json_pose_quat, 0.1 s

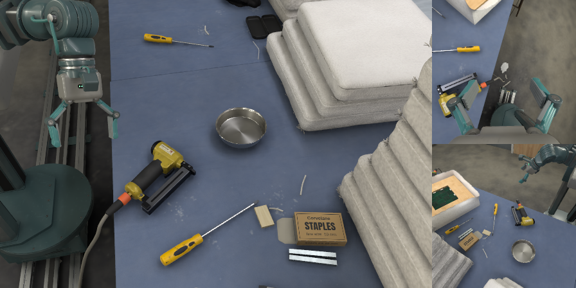R 401 -448 283, -9 -58 -81, -92 -27 29, 96. Camera 548 -975 834, 14 64 -75, 98 -21 0
{"arm": {"position": [0.401, -0.448, 0.283], "rotation": [0.279, 0.786, -0.535, 0.134], "gripper": 0.096}}

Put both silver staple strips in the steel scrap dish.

{"arm": {"position": [0.409, -0.451, 0.281], "rotation": [0.270, 0.771, -0.558, 0.145]}}
